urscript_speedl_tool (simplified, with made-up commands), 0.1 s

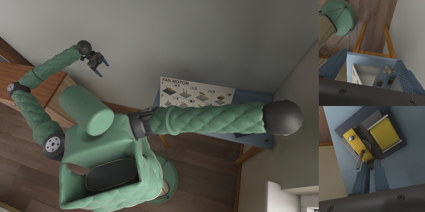R 444 1201 458, 0 100 1, 13 -1 99, 10. L -542 913 825, 19 98 -7, 36 0 93, 90. Base. Camera 1296, -13 87 48, 99 15 0

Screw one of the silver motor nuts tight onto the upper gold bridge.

right: speedl(in_tool([0.000, 0.000, 0.000, -0.01, 0.00, 1.97]), a=5)
right: rq_move(239)
left: speedl(in_tool([0.000, 0.000, 0.000, 0.00, 0.00, 0.00]), a=5)
left: rq_move(47)
set_base([0.000, 0.000, 0.00])
